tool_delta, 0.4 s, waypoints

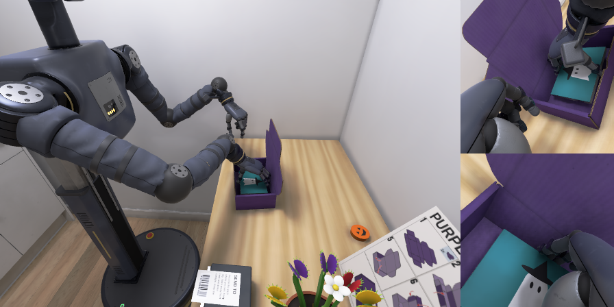R 67 618 681, 0 100 0, 100 0 3, 96, tips 14 -13 123, 21 104 125, 4 103 126, -12 103 122, -28 99 105. L 5 490 855, -1 100 -9, -75 5 66, 34, tips 15 -13 125, 15 -81 125, 7 -43 74, -10 -40 66, -22 -39 59. Base. Camera 660, -2 57 82, 100 4 0

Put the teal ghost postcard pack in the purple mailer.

R500500523500500500493t500501500i500501500m500501500r500500499l500500500 L500500500t500500500i500500500m500500500r500500500l500500500
